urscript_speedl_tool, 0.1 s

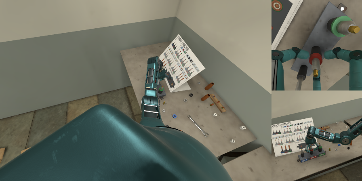R 177 641 486, -1 100 1, -94 -1 -33, 39, tips 0 -29 136, 24 14 137, -24 14 136. Base. Camera 709, 0 85 53, 100 0 0

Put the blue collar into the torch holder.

speedl(in_tool([-0.001, 0.002, -0.105, 0.00, 0.00, 0.00]), a=5)
rq_move(185)
set_thumb([0.000, 0.000, 0.000])
set_index([0.000, 0.000, 0.000])
set_middle([0.000, 0.000, 0.000])
set_base([0.000, 0.000, 0.00])
